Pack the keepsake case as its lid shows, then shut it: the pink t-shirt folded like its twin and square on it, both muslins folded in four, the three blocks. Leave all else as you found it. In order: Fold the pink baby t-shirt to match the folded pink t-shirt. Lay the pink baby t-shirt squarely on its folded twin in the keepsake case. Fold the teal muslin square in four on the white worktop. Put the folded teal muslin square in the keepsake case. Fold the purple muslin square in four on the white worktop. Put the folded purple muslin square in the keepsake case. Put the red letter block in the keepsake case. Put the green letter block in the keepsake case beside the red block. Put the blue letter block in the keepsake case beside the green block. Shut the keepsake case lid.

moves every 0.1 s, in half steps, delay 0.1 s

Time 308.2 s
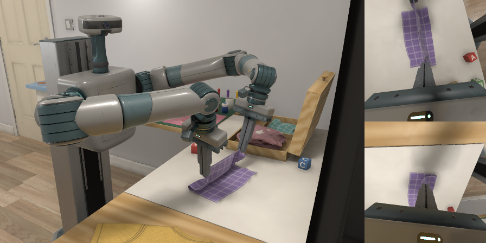C520 R515619467507596527425487565002e433555413 L550619507477597491427489567002e558555599

R459474534495500496500e480474500 L466474535
R460476533495502496500 L468476533496500499500
R470482523 L475482524
R483490512498500499500
hold
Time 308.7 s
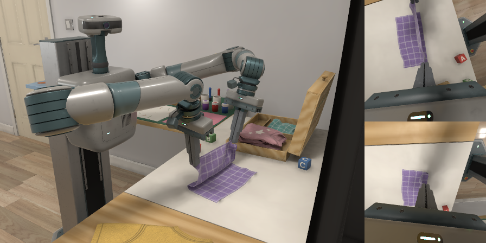C520 R508614473510597524425491566002e429551413 L544614513478597488427492568002e558553607

hold
hold
hold
hold
R507500490502500507500 L509502492506500502500
R516504479505498514500 L518504479512502507500e497500448
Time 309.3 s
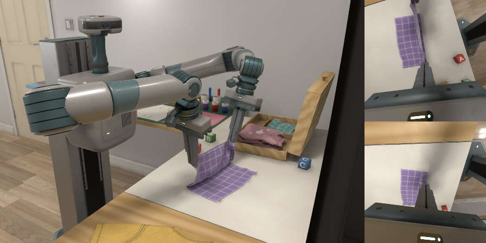C520 R508614474509597524425490566002e429551413 L544614513477597488427491568002e558554606

R524510471507498518500 L526510472517502508500
R524514471507498518500 L527512470518502509500
R525514474507498518500 L525516474518502509500
R524516475507498518500 L524516475518502509500
R524520475507498518500 L525522476516502509500
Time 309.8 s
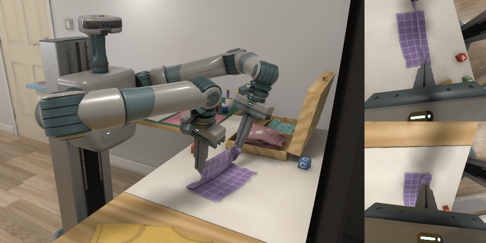C520 R514617467495595530426477563002e438555415 L550617507470595502429477566002e556555590

R524526475509498514500 L525528476513502510500
R524532478510498513500 L527532478512502511500
R523536480510498513500 L523536480512502511500
R522538481510498513500 L522536481512502511500
R518538483509498512500 L519536484512502511500
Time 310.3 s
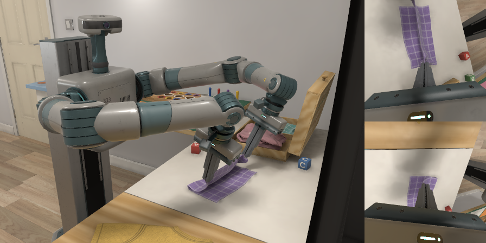C520 R519624462484591537429463560002e446562418 L555624502462592511433464565002e554562575

R515534486508500509500 L517532488508502509500
R511530488507500508500 L513530490507500508500
R510524490505500506500 L510526493505500504500
R508522493504498505500 L508524493505500504500
R506522495504498505500 L506522495505502504500
